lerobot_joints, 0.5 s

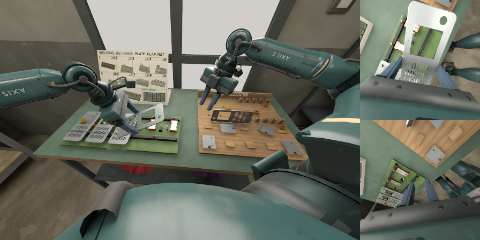R joints 95 75 -83 115 -70 87 112, 387 -279 194, 1 32 -95, -94 -32 -12, 27. L joints 100 25 -100 96 -73 62 -40, 455 -15 156, 0 -39 -92, -95 28 -12, 85. Torso joints 372. Base. Head -25 46. Camera 102 -34 482, 63 -30 -72, -43 -90 0
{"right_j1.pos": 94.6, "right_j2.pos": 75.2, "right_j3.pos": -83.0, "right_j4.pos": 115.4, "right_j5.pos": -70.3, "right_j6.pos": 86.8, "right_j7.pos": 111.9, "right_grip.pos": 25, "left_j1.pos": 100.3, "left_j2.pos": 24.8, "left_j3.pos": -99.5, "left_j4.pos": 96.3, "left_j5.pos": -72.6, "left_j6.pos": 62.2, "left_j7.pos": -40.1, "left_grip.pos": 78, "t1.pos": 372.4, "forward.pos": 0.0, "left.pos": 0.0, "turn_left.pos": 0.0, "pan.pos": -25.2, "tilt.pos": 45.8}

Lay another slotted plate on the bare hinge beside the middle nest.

{"right_j1.pos": 92.2, "right_j2.pos": 82.4, "right_j3.pos": -87.3, "right_j4.pos": 107.6, "right_j5.pos": -86.5, "right_j6.pos": 92.2, "right_j7.pos": 138.1, "right_grip.pos": 25, "left_j1.pos": 102.3, "left_j2.pos": 8.5, "left_j3.pos": -109.5, "left_j4.pos": 79.6, "left_j5.pos": -71.7, "left_j6.pos": 68.5, "left_j7.pos": 11.7, "left_grip.pos": 68, "t1.pos": 373.4, "forward.pos": -0.1, "left.pos": 0.1, "turn_left.pos": 0.0, "pan.pos": -25.2, "tilt.pos": 45.8}
